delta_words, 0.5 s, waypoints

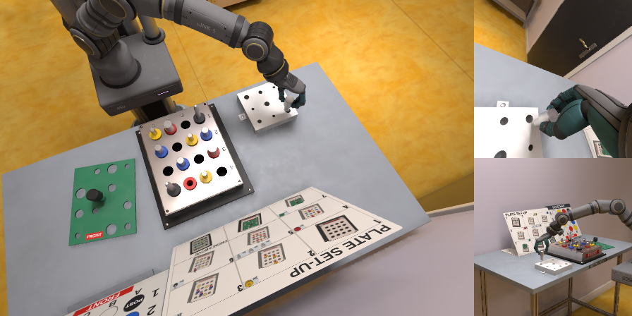R 145 579 413, 0 100 0, 94 0 -35, 20, tips 13 23 104, 18 56 105, 3 55 105. Base. Camera 660, -1 93 37, 100 1 0

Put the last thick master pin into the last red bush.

R left 153 up 56 near 136 cw 19 close 15t501510497i500493498m500497499 B500500500
